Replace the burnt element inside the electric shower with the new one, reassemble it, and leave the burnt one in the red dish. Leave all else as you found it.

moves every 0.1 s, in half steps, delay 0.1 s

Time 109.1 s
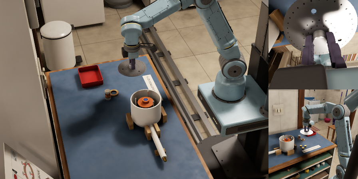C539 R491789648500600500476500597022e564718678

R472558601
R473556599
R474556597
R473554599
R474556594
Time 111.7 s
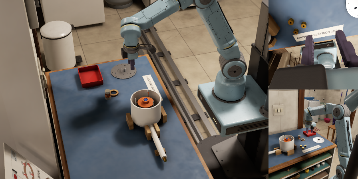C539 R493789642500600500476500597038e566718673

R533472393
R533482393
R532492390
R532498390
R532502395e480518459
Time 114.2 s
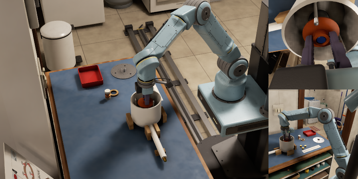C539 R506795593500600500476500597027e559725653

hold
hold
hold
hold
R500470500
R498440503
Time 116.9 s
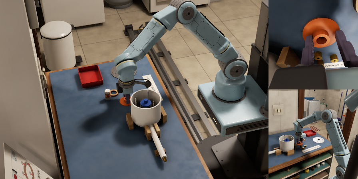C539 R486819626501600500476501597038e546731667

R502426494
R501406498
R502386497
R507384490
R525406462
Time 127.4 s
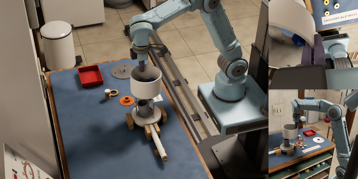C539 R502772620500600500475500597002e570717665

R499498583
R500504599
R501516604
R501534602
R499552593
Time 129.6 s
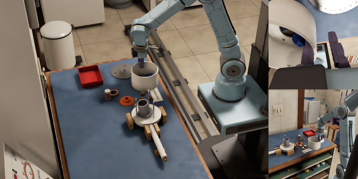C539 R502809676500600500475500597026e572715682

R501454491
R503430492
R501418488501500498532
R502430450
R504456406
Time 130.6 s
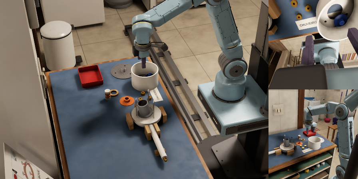C539 R504785637500600500475500597058e576714671

R507492374e464518464
R506498376
R505502377
R508506380
R507506391
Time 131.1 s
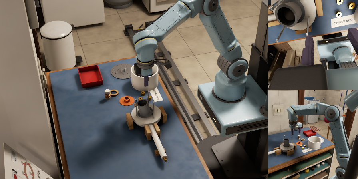C539 R506784603500600501475500597058e565720658

R505504415
R503502438
R501502468
hold
hold
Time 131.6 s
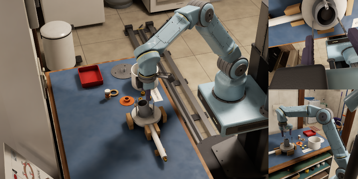C539 R507785589500600500475500597058e561725649

hold
R492514497501500491500
R485528497504500481500
R481542496506500475500
R487544498505500476500
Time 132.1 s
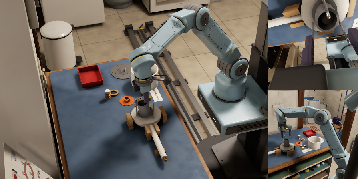C539 R505790588512599503475500597058e554731646

R494542498503500485500
R502538501
R506530502
R503524502500500500493
R501516506
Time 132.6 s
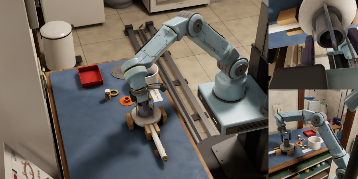C539 R504800588519598504475500597058e550734645

R500508510
R499504509
hold
hold
R501500498500500500460
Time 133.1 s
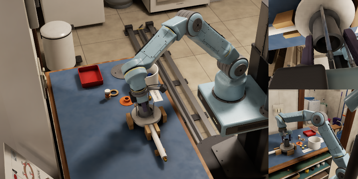C539 R504801590519598504475500597051e550734646

R501500498500500500460
R500500500500500500460
R500500500500500500490
R500500500500500500490
R500500500500500500490
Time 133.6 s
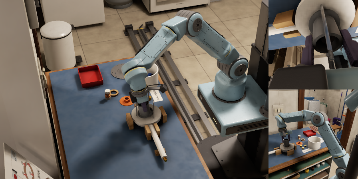C539 R504801590519598505475500597045e550734646

hold
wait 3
R504496501497500510500
R510490503495500521500
R515482503494500525500
R510474503494502523500
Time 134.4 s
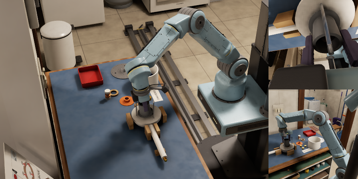C539 R506800590509600502475500597045e556728648

R506458502495502514500
R502440501
R500424500
R504414498
R515418486
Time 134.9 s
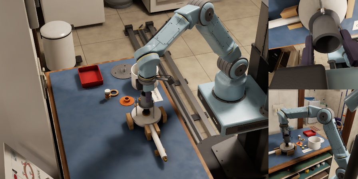C539 R507785591500600499476501597045e563724651

R532434469
R558464443
R577492427
R581524423
R573550429
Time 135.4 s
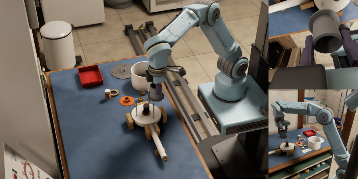C539 R521774577500600499476501597045e569723644

R556578447500500500500e500510476
R541598460
R528606471
R525604476
R516592485
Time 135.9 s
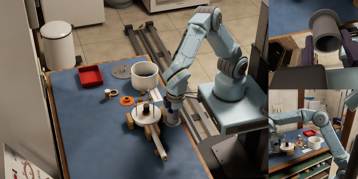C539 R534798565500600500476500597045e567727637

R507572493
R503552500
R500534500500500500513
R500516500
hold
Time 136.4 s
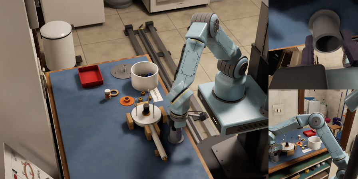C539 R536813563500600499476501597045e565730634

hold
hold
hold
hold
hold
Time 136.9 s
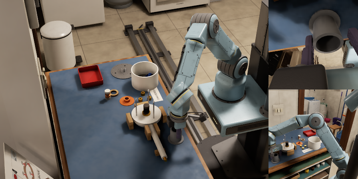C539 R536814563500600500476500597058e565730633

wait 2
R501478496
R502452494
R501426496
R495412504500500500478
R477404525
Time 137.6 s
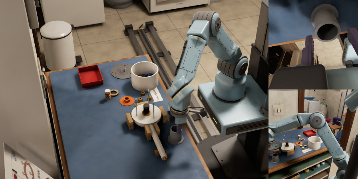C539 R536802563500600500476500597058e568727636

R455412549
R434438571
R423468583
R419494585
R421508581
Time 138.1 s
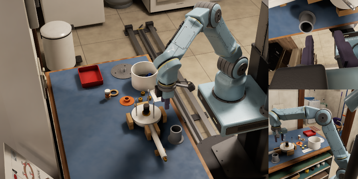C539 R520785579500600499476501597036e566723647

R439512564
R458508544e481502523
R478504524
hold
hold
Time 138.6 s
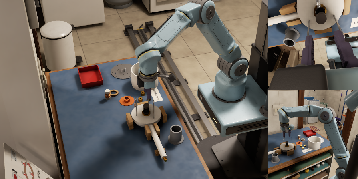C539 R508787592500600499476501597036e563723652

hold
hold
R497518498
R492538497
R494548498
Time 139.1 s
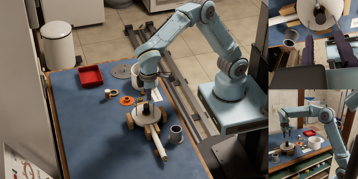C539 R507789592500600499476501597036e561724652

R500548500
R500546500
R499540502500500500493
R498526506
R497512510
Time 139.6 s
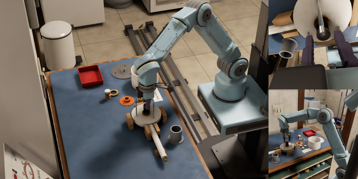C539 R507801592500600500476501597034e559726651

hold
hold
R500500500
R500500500500500500471
hold
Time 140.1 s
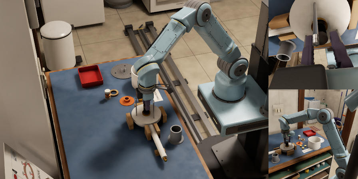C539 R507802593500600499476501597027e559726651

hold
hold
hold
hold
hold
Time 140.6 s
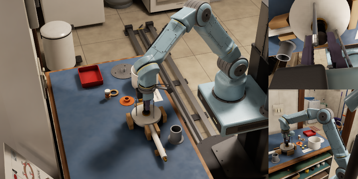C539 R507802593500600500476500597023e559726651

hold
R500470500
R500436500
R502414501
R499408502
R495402506
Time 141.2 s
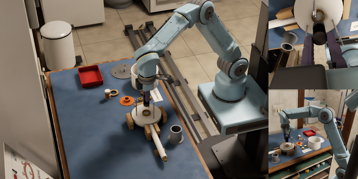C539 R506785593500600499476500597023e563723652

R487408518
R461444551
R436484585
R422502601
R425506601
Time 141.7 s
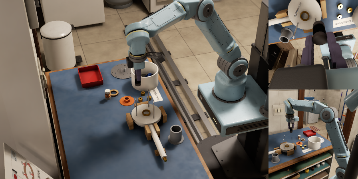C539 R494773610500600499476501597023e560723658

R426516599
R426528599
R426542595
R429550592e455526539
R430554593
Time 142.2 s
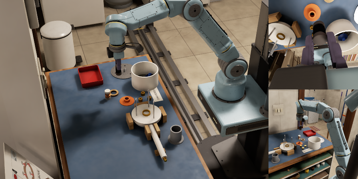C539 R474781636501600499476501597023e549728668

R432554591
R431556588
R431556588
R434554588
R440548580
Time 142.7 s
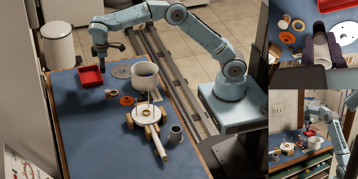C539 R455797661501600499476501597023e535740677

R452538564
R467528545
R485512521502500501500
R495504506
hold
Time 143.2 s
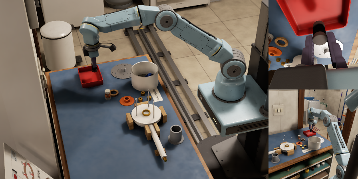C539 R448803671500600500476500597023e529747681

hold
R484510495
R469522492
R471534492
R488534496
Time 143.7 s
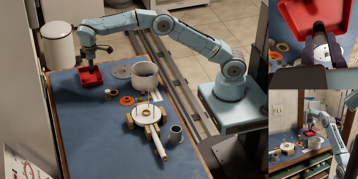C539 R443807670500600500476500597023e524753680

R496530499
R498526499500500500513
hold
hold
R500500500
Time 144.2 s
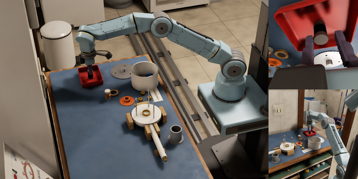C539 R443812670500600500476500597036e524754680

hold
hold
hold
R500482497
R504464491
R516454475
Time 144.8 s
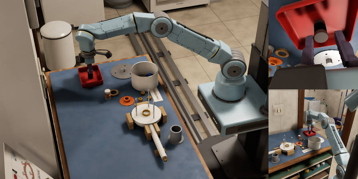C539 R443808669500600500476500597036e524754679

R529456459
R547474438
R561494418e545444478
R567502408
R564504411
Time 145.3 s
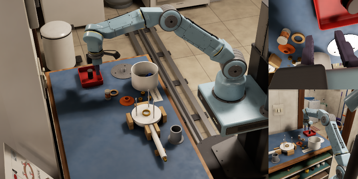C539 R456803651500600500476500597036e534741673

R562504414
R557502425
R545502441
R529502459
R515500479
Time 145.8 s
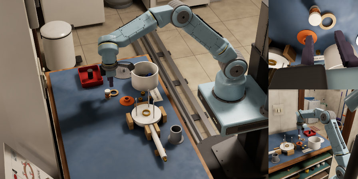C539 R470804633500600500476500597036e542734666

R505500494
hold
hold
hold
R481516496
R466532493
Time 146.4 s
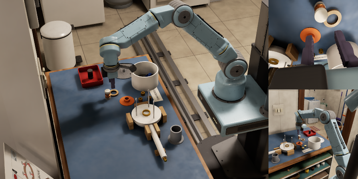C539 R469805631500600500476500597036e541735665

R470544493
R488538499499500502493
R495526506
R496512512500500500500
R499504509
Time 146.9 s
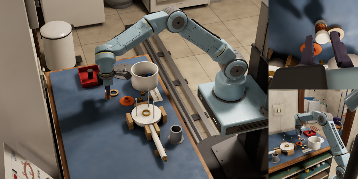C539 R465813632500600500476500597029e536740665

hold
hold
R500500500500500500471
hold
hold
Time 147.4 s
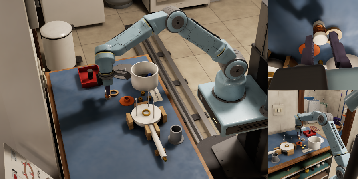C539 R464813632500600500476500597024e536740665

hold
hold
hold
hold
hold
R500468500
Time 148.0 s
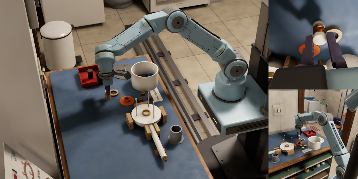C539 R464813632500600500476500597023e536740665

R504436498
R513412489
R524406478
R539402464
R552404451
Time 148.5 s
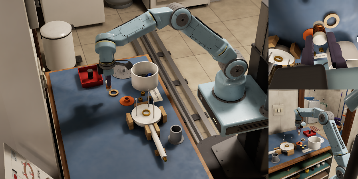C539 R468793629500600500476500597023e544733663

R561412443
R570420434
R580448427
R585474420e544476483
R590492417
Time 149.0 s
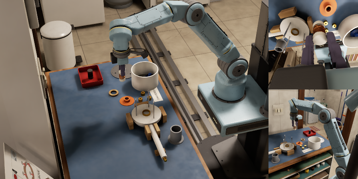C539 R487774611500600500476500597023e556726657

R587504417
R573528429
R548552454
R525572476
R509582491
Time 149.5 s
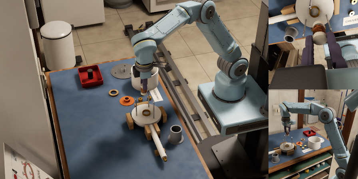C539 R506781594500600500476500597023e563723652

R500574500
R499556502
R500530500
hold
hold
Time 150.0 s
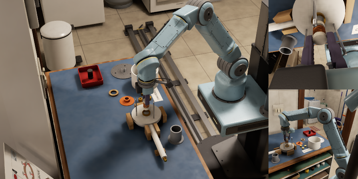C539 R506796593500600500476500597023e561725651

hold
R499512502
R499524502
R500524500
R502518501
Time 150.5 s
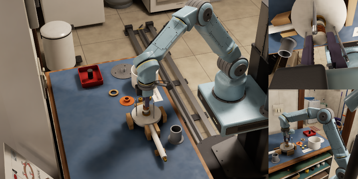C539 R506799593500600500476500597023e560725651

R500514500
R500514500
R500510500
hold
hold
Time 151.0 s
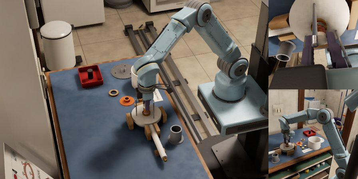C539 R506802593500600500476500597023e559726651

R500500500500500500515
hold
hold
hold
R500498500
R501480496
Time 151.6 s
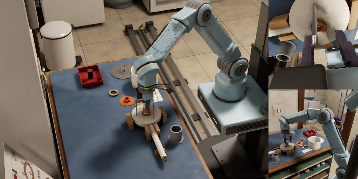C539 R506802593500600500476500597038e559726651

R502460494
R502436494
R505422494500500500520
R526432477
R553454454
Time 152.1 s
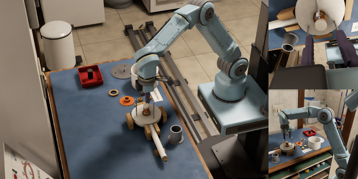C539 R507787591500600500476500597047e564723651

R575478433
R585498423
R582524424
R579546429
R565564441
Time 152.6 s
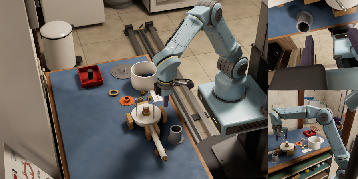C539 R528787573500600500476500597058e570724642

R552572451
R536564467
R524544478e492512484
R513522489
hold
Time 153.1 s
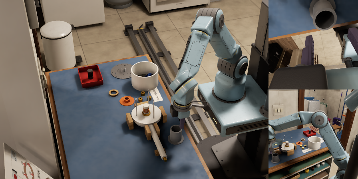C539 R540802563500600500476500597058e569727635

hold
hold
R487522498
R477542494
R479550495
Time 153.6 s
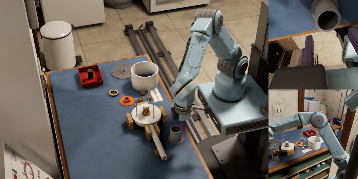C539 R538805562500600500476500597058e567729634

R491542499500500500492
R498526506
R497514510
hold
R500500503
